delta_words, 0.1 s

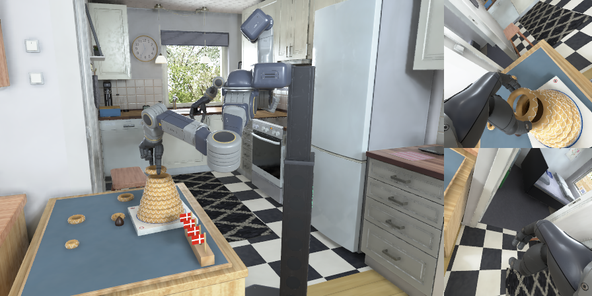R -133 256 1804, -1 100 0, -100 -1 8, 23, tips 15 28 124, 24 66 125, 6 65 125, -10 40 66, -22 39 60. L -244 338 1154, -1 100 0, 37 0 -93, 71, tips 15 -5 124, 24 -91 126, 6 -91 125, -10 -42 56, -22 -41 51. Base. Camera 547, 0 22 97, 100 1 0

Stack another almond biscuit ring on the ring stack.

R right 0 close 1t500500500i500500500m500500500r500500499l500500500 L right 10 down 3 near 3 cw 2 tipright 1 close 14t501485500i499508500m500507500r499500500l500500500 B500500500
